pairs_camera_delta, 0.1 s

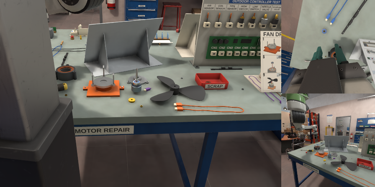R -510 -288 1277, -3 86 51, 71 -33 62, 44. Base. Camera 1479, 4 -86 -51

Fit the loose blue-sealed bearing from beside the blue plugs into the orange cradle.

position x=-21 y=+42 z=+29 rotation rx=+0.3 ry=-0.9 rz=-0.2 | base forward=+0 left=+0 turn_left=+0.0
